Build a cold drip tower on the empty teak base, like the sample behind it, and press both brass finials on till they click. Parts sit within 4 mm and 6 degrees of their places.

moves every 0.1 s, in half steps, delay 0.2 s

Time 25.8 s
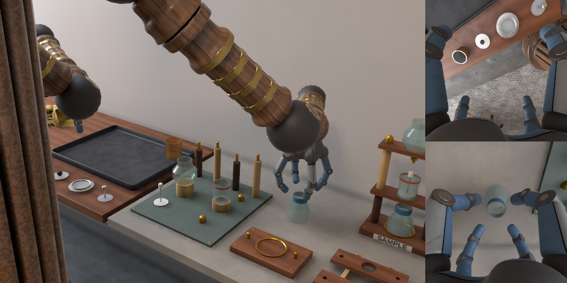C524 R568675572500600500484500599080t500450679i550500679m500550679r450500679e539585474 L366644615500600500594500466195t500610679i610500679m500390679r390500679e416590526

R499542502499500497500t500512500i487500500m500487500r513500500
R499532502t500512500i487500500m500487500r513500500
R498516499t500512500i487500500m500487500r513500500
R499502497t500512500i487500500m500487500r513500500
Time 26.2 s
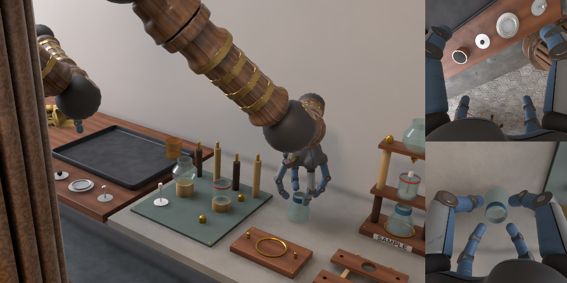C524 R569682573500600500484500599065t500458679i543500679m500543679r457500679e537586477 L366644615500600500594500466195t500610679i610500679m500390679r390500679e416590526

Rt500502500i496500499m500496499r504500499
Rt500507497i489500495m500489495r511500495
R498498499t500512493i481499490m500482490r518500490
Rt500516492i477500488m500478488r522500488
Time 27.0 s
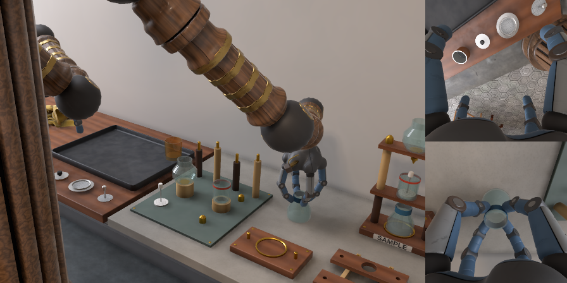C524 R569684573500600500484500599037t500471678i529500678m500528677r472500678e536586477 L366644615500600500594500466195t500610679i610500679m500390679r390500679e416590526

R492464489
R481458466
R468460442e498516435
R456464421e489522415
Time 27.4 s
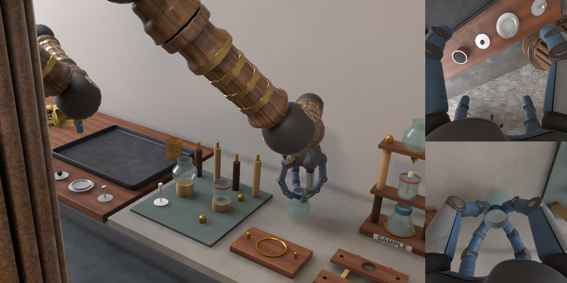C524 R568679572501600500484500599037t500471678i529500678m500528677r472500678e537587475 L366644616500600500594500466195t500610679i610500679m500390679r390500679e416590526

R448470409e478528407
R445478405e468530409
R446482408e478514412
R445486405e493496408
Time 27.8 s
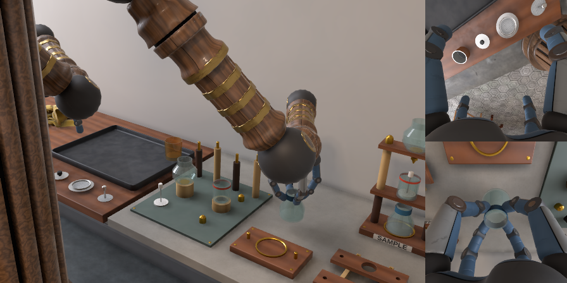C524 R557672552501600501484499599037t500471678i529500678m500528677r472500678e531594450 L366644615500600500594500466195t500610679i610500679m500390679r390500679e416590526

R446492404e488496408
R449500412e485496420
R457508427498498504500e505476434
R472520451e527464462
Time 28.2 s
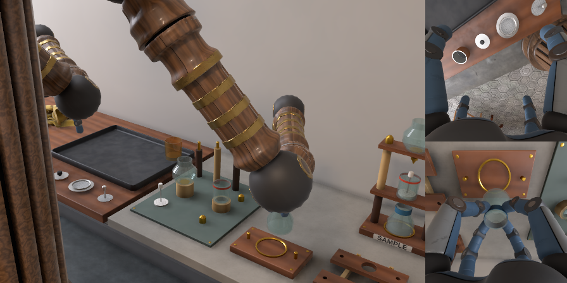C524 R547670534502600501484499599037t500471678i529500678m500528677r472500678e528594433 L366644615500600500594500466195t500610679i610500679m500390679r390500679e416590526

R487526476e534468490
R493518492e524482505
R497506496e510492507
hold
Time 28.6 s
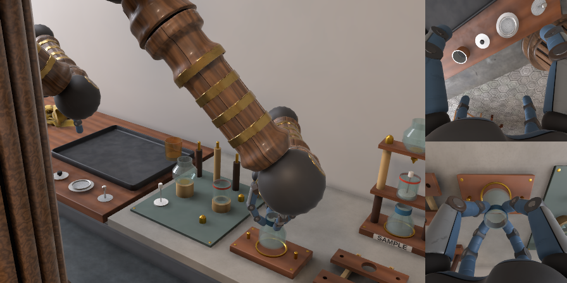C524 R542675526501600501483500599037t500471678i529500678m500528677r472500678e531589423 L366644615500600500594500466195t500610679i610500679m500390679r390500679e416590526

hold
Rt500514493i478500489m500481490r520500490
R497500496t500512495i482500491m500484493r517500492e509494504
R495504496t500510495i484500492m500487494r514500493e516488503
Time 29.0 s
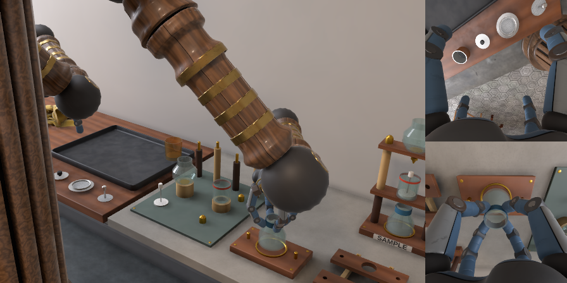C524 R542675525500600500483500599037t500471678i529500678m500528677r472500678e532588423 L366644615500600500594500466195t500610679i610500679m500390679r390500679e416590526

R497506496t500508496i486500493m500489495r512500494e515488505
R497506496t500507496i488500494m500490495r511500495e513490506
R496508498t500507497i489500495m500491496r510500496e512492508
R496508498t500506497e511492510
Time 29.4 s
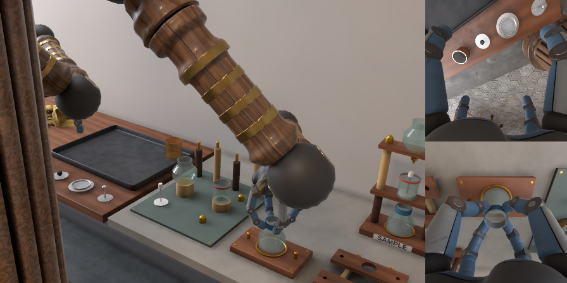C524 R542677525500600500483500599038t500470678i529500678m500528678r471500678e535585423 L366644615500600500594500466195t500610679i610500679m500390679r390500679e416590526

R498506499i490500495m501492496r509500496e511492510
R498508499i490500496m501492497e511492510
R499506497i491500496r509500496e507494508
R498498499t500505498m500492497r508500497e500502504
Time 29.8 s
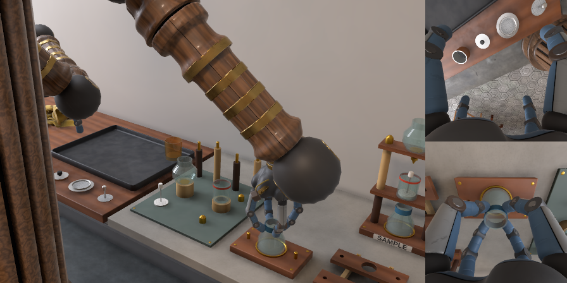C524 R542679525500600500483500599038t500471678i529500678m500529678r472500678e537583424 L366644615500600500594500466195t500610679i610500679m500390679r390500679e416590526

hold
R496498498
hold
hold
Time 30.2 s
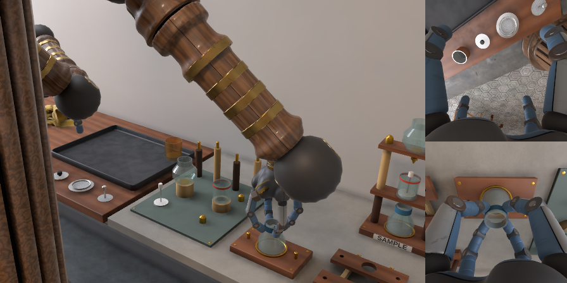C524 R542679525500600500483500599039t500470678i529500678m500529678r471500678e537583424 L366644615500600500594500466195t500610679i610500679m500390679r390500679e416590526

hold
R498500499t500505498i491500496m500493497r507499497
Rt500502499i496500498m500497498r503500498
Rt500499500i501500500m500501500r499500500
hold
Rt500498500i502500500m500502500r498500500
Rt500498500i502500500m500502500r498500500
Rt500496500i504500500m500504500r496500500
Rt500492500i508500500m500509500r491500500
Rt500493501m500509501r491500501
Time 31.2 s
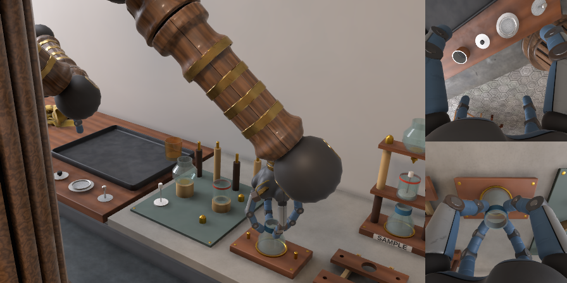C524 R542679525500600500483500599045t500467678i533500678m500532678r468500678e537583424 L366644615500600500594500466195t500610679i610500679m500390679r390500679e416590526

hold
Rt500498501i503500501
Rt500499500
hold
R498486499
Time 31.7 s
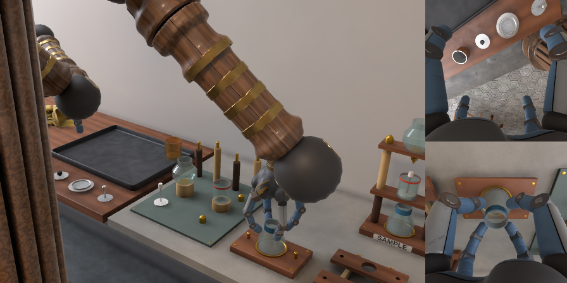C524 R542679525500600500483500599060t500460679i540500679m500540679r460500679e537583424 L366644615500600500594500466195t500610679i610500679m500390679r390500679e416590526

R498470499
R495456511
R490444531
R483444554
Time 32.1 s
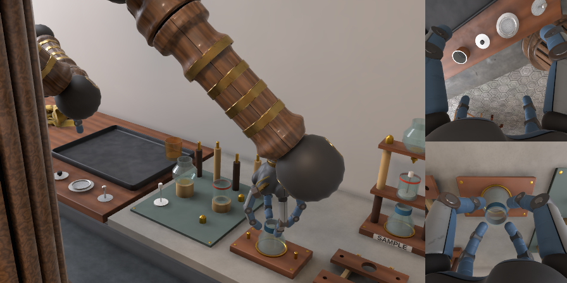C524 R542675525500600500483500599061t500460679i541500679m500540679r460500679e538582423 L366644615500600500594500466195t500610679i610500679m500390679r390500679e416590526

R476450577
R474460592
R472466595
R471472595
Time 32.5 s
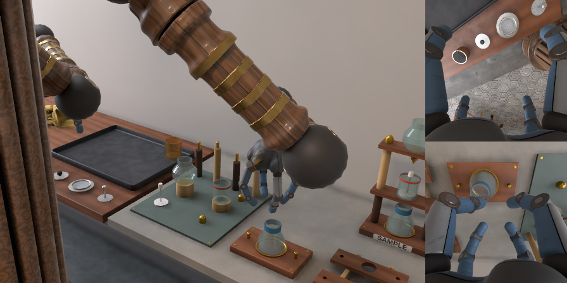C524 R538664539500600500483500599061t500460679i541500679m500540679r460500679e542582433 L366644615500600500594500466195t500610679i610500679m500390679r390500679e416590526

R472476595
R471476597e506490605
R471476597e503484606
R473476598e498484603
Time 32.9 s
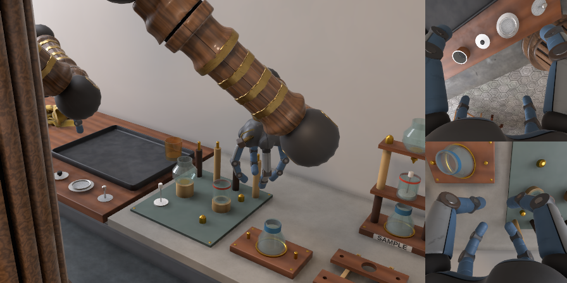C524 R533658561500600499483501599061t500460679i541500679m500540679r460500679e543583455 L366644615500600500594500466195t500610679i610500679m500390679r390500679e416590526

R474478596e491482602
R471478597e488478600
R471478597e483476601
R472486595e477476600
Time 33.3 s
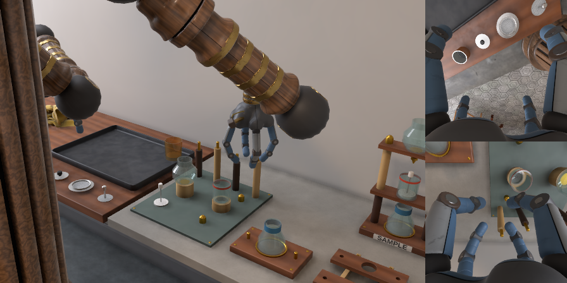C524 R526653586500600499483501599061t500460679i541500679m500540679r460500679e543577483 L366644616500600500594500466195t500610679i610500679m500390679r390500679e416590526

R472494595e471474599
R477510582e466480586
R484528561e465490565
R490536535e472500540
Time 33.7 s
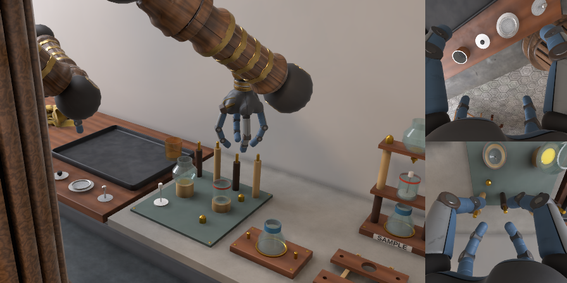C524 R521653607500600499483501599061t500460679i541500679m500540679r460500679e537572504 L366644616500600500594500466195t500610679i610500679m500390679r390500679e416590525

R497534512
R501522498
hold
hold
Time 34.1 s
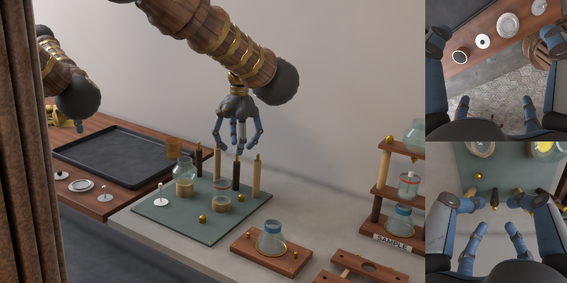C524 R520660612500600499483500599061t500460679i541500679m500540679r460500679e533573509 L366644615500600500594500466195t500610679i610500679m500390679r390500679e416590525

hold
hold
hold
hold
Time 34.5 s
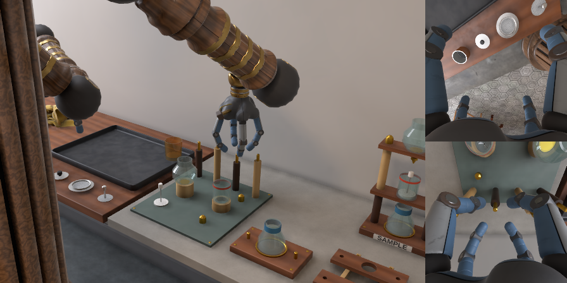C524 R520660612500600500483500599061t500460679i541500679m500540679r460500679e533573509 L366644615500600500594500466195t500610679i610500679m500390679r390500679e416590526

hold
R499498497
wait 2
R496518498t500501500i498500500m500499500r501500500
R496540498t500506500i492500500m500493500r507500500
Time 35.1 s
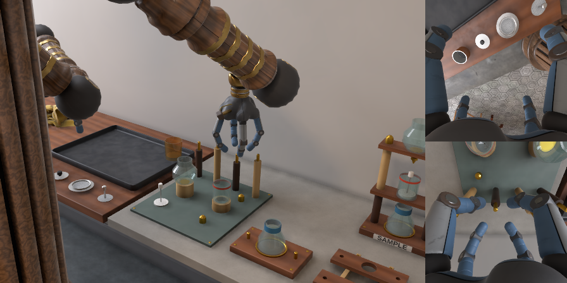C524 R520660612500600500483500599061t500460679i541500679m500540679r460500679e533573509 L366644615500600500594500466195t500610679i610500679m500390679r390500679e416590526

R497558496t500512500i487500500m500488500r512500500
R499562497t500512500i487500500m500488500r512500500
R497552496t500512500i486500499m500487500r512500500
R496534498t500512500i486500499m500487500r513500500
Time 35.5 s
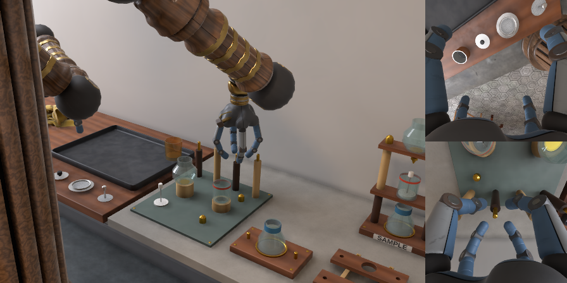C524 R520670611500600500483500599046t500468679i533500680m500533679r467500679e528577510 L366644615500600500594500466195t500610679i610500679m500390679r390500679e416590526

R498516499t500512500i491500500m500488500r512500500
Rt500506497i490500495m500490495r510500495e497494512
Rt500513492i479500487m500479487r521500487
Rt500521485i467500477m500468477r532500477
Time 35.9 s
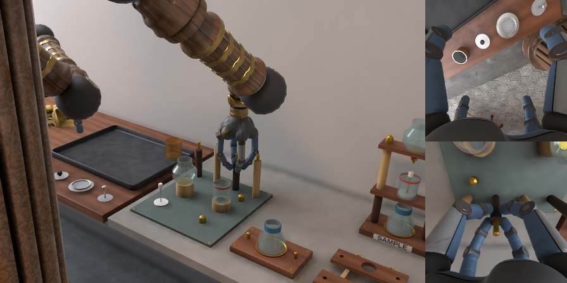C524 R520677611500600500483500599020t500481680i520500680m500521680r479500680e527578511 L366644615500600500594500466195t500610679i610500679m500390679r390500679e416590525

Rt500522485i467500477m500467477r533500477
R496496498t500522486m500468478
R496494498t500521487i468500478
R497480496
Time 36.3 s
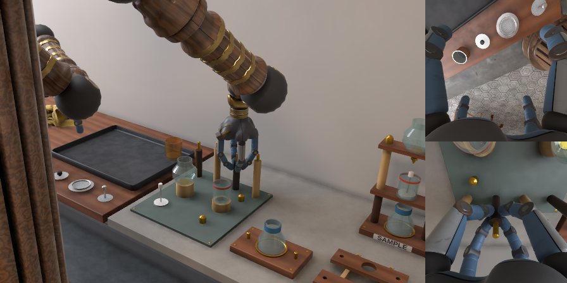C524 R520677611500600500483500599017t500482677i517500677m500519678r480500678e527578511 L366644615500600500594500466195t500610679i610500679m500390679r390500679e416590525

R499460497
R501440494
R503424484
R513418459e542482467
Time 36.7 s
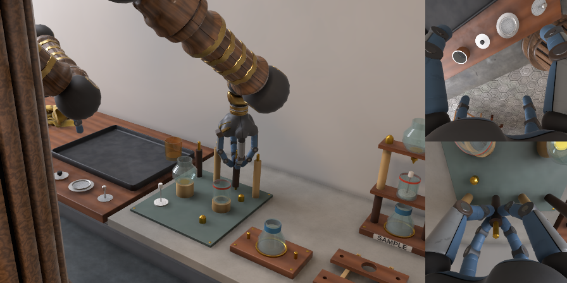C524 R520673611500600500483500599017t500482677i517500677m500519678r480500678e529577509 L366644615500600500594500466195t500610679i610500679m500390679r390500679e416590525

R522424435
R531440417
R534458405
R536472397
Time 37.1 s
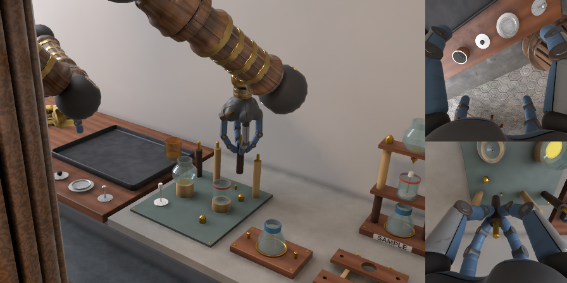C524 R523656603501600501483499599017t500482677i517500677m500519678r480500678e538575499 L366644616500600500594500466195t500610679i610500679m500390679r390500679e416590526

R536482396e528506409
R536484396e525502410
R538486396e517502408
R536486396e511502408
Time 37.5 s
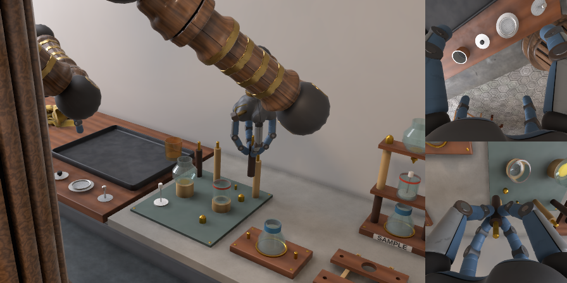C524 R532649579500600501483499599017t500482677i517500677m500519678r480500678e546578471 L366644615500600500594500466195t500610679i610500679m500390679r390500679e416590526

R537486394e509498407
R537486394e506494408
R539486395e502490408
R538486396e497488408
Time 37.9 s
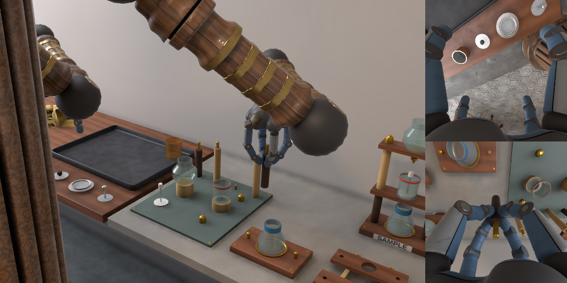C524 R540646559500600501483499599017t500482677i517500677m500519678r481500678e547578454 L366644615500600500594500466195t500610679i610500679m500390679r390500679e416590526

R536490396497502501500m499469479e495486409
R536502396
R537516398
R531542411
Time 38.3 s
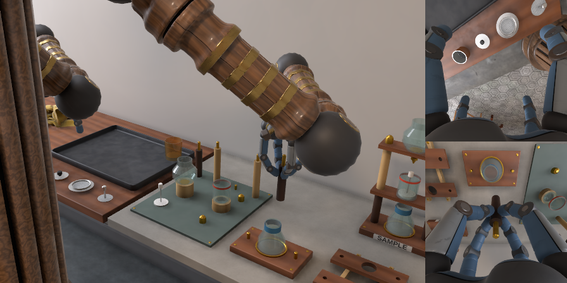C524 R548644536500600501484499599017t500482677i517500677m500519678r480500678e546576431 L366644615500600500594500466195t500610679i610500679m500390679r390500679e416590526

R523564429e487486447
R514574456e514466476
R509572477e531458499
R501556489e532464513
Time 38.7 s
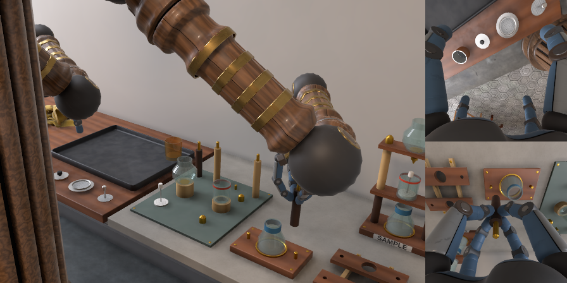C524 R555653517500600501484499599017t500482677i517500677m500519678r480500678e541574414 L366644615500600500594500466195t500610679i610500679m500390679r390500679e416590526

R498536495e526470515
R496516498e516482512
hold
hold
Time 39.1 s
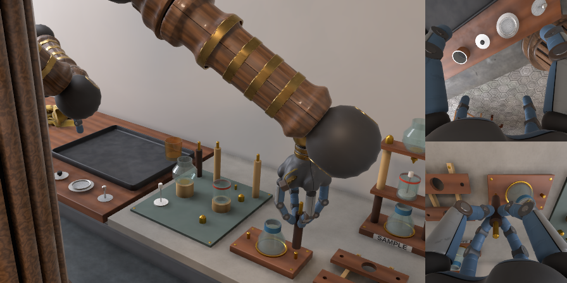C524 R557667514500600500484500599017t500482677i517500677m500519678r480500678e548565415 L366644616500600500594500466195t500610679i610500679m500390679r390500679e416590526

R498496499
hold
R498498499
R498500499
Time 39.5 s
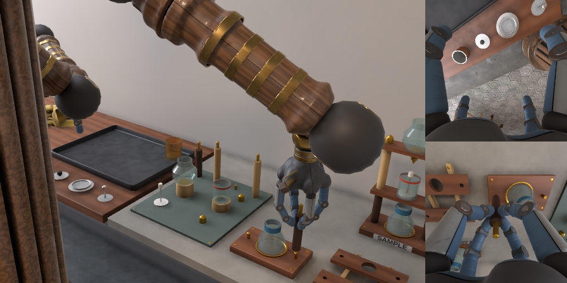C524 R557667514500600500484500599017t500482677i517500677m500519678r480500678e548565415 L366644615500600500594500466195t500610679i610500679m500390679r390500679e416590526

R499504502
R499506502
R497508501
R496508498
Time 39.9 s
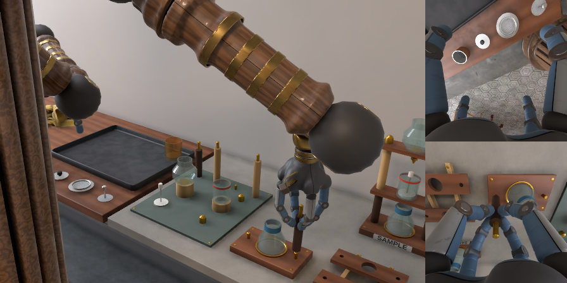C524 R557668514500600500484500599017t500482677i517500677m500519678r480500678e548565415 L366644615500600500594500466195t500610679i610500679m500390679r390500679e416590526

R496508498
R498508499
R498508499
R498508499
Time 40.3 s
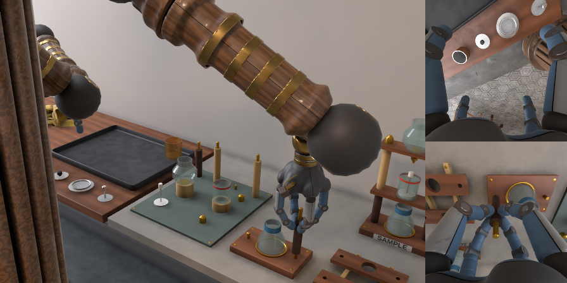C524 R557670514500600500484500599017t500482677i517500677m500519678r480500678e547567416 L366644615500600500594500466195t500610679i610500679m500390679r390500679e416590526

R498508499
R496508498
R496510498
R498510499
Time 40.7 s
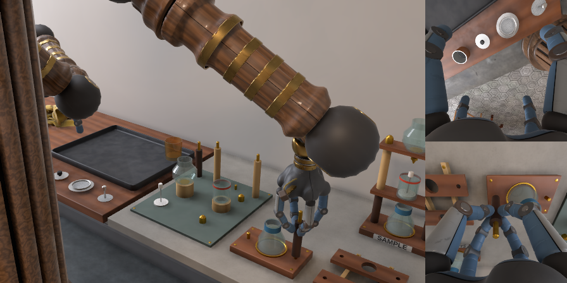C524 R557672514500600500484500599017t500482677i517500677m500519678r480500678e547567416 L366644615500600500594500466195t500610679i610500679m500390679r390500679e416590526

R498508499
R496506498
hold
hold
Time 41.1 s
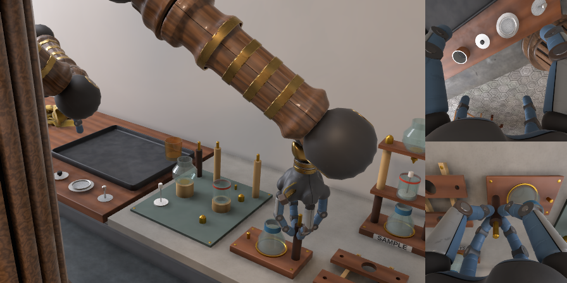C524 R557675514500600500484500599017t500482677i517500677m500519678r480500678e546569417 L366644615500600500594500466195t500610679i610500679m500390679r390500679e416590526

hold
Rt500512493i481499489m499482489r519500489
Rt500501499i498500499m500498499r502500499
Rt500499500i501500500m500501500r499500500
Rt500499500i501500500m500501500r499500500
Rt500498500i502500500m500502500r499500500
Rt500498500i502500500m500502500r498500500
Rt500491500i510500500m500509500r492500500
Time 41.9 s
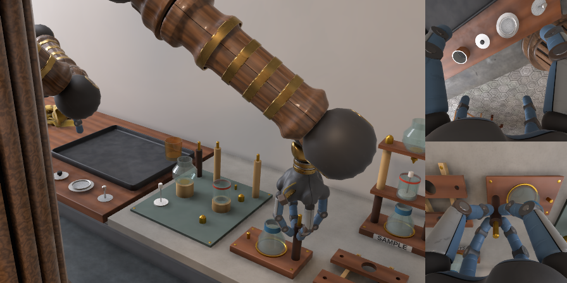C524 R557675514500600500484500599021t500480678i519500678m500521678r478500678e546569417 L366644615500600500594500466195t500610679i610500679m500390679r390500679e416590526

Rt500485501i516500500m500515500r485500500
Rt500484501i518500501m500516501r484500500
Rm500512501
hold
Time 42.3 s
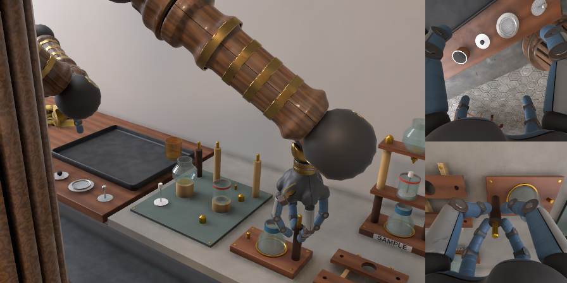C524 R557675514500600500484500599036t500471678i527500678m500528678r472500678e546569417 L366644615500600500594500466195t500610679i610500679m500390679r390500679e416590526

Rt500498500
hold
hold
R498490499
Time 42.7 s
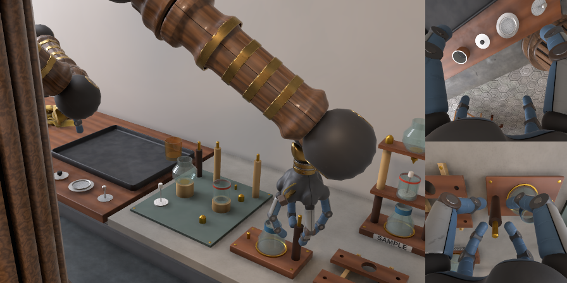C524 R557675514500600500484500599059t500461679i540500679m500539679r460500678e546569417 L366644615500600500594500466195t500610679i610500679m500390679r390500679e416590526

R498476499
R498456499
R497434501
R496418505
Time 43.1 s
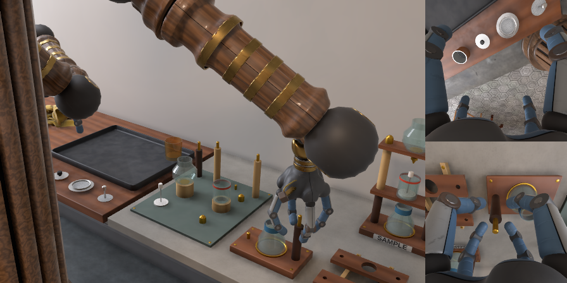C524 R557670514500600500484500599059t500460679i540500679m500539679r460500678e547567416 L366644615500600500594500466195t500610679i610500679m500390679r390500679e416590526

R488406516
R478406532
R466418553
R456438570e531490570
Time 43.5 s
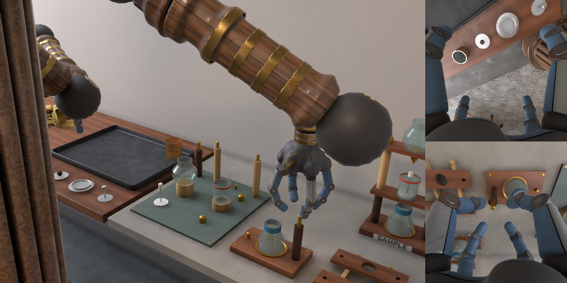C524 R555651518500600500484500599059t500460679i540500679m500539679r460500678e551560416 L366644615500600500594500466195t500610679i610500679m500390679r390500679e416590526

R447462583
R444484591
R443500592
R444506591
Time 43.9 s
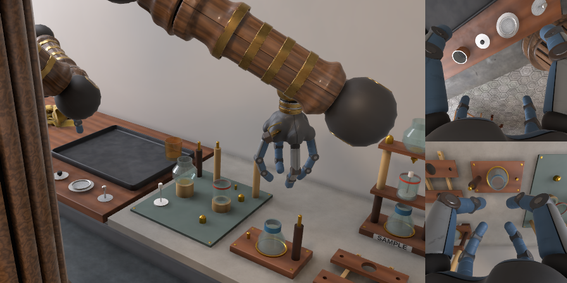C524 R545642536500600500484500599059t500460679i540500679m500539679r460500678e557561433 L366644616500600500594500466195t500610679i610500679m500390679r390500679e416590526

R442508590
R442506590
R442508590e490512604
R444508589
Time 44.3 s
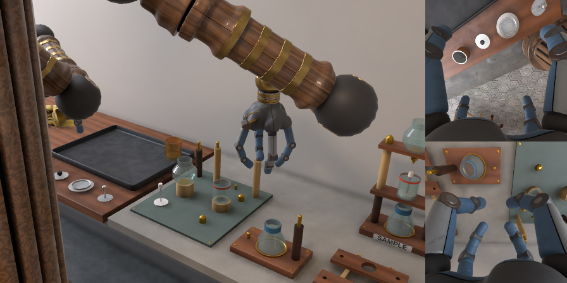C524 R533644557500600499484501599059t500460679i540500679m500539679r460500678e556566455 L366644615500600500594500466195t500610679i610500679m500390679r390500679e416590526

R444506591
R442506590
R444508589
R444508589e466498599
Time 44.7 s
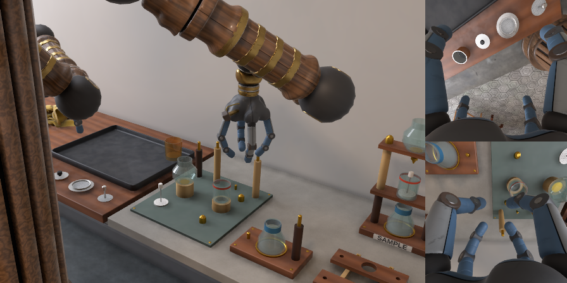C524 R521646577500600499484501599059t500460679i540500679m500539679r460500678e552568478 L366644616500600500594500466195t500610679i610500679m500390679r390500679e416590526

R444506591e462492599
R444506591e455492598
R444508591
R446508590
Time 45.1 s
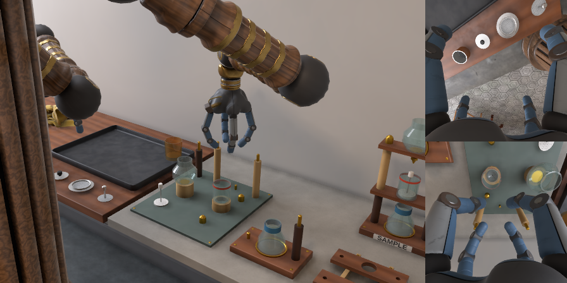C524 R509648598500600499484501599059t500460679i540500679m500539679r460500678e543567500 L366644615500600500594500466195t500610679i610500679m500390679r390500679e416590525

R446506590
R446508590
R446512590e428480592
R450518582e425478584
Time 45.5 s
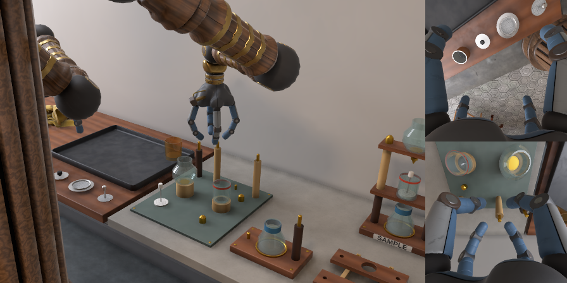C524 R497651618500600499484501599059t500460679i540500679m500539679r460500678e530565520 L366644615500600500594500466195t500610679i610500679m500390679r390500679e416590525

R458522569
R470526550
R486528524
R498522508
